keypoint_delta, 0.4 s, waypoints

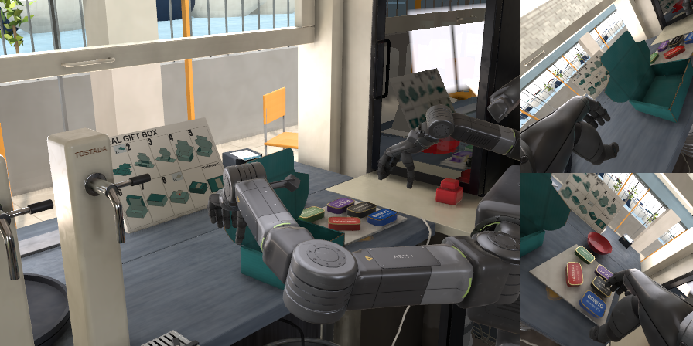R 381 567 1659, -5 100 5, -71 -7 70, 77, tips 15 1 124, 21 93 125, 4 92 125, -13 93 122, -27 92 108. L -62 525 1215, -7 97 25, 27 26 -93, 41, tips 15 -18 124, 21 -75 125, 4 -75 125, -13 -75 122, -28 -78 109. Base. Camera 729, -1 31 95, 100 2 0

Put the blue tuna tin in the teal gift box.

R499499498497500504503501498t500500500i500500500m500500500r500500500l500502499 L499500498499500505501502496t500500499i500500500m500500500r500500500l500500500 B511465527
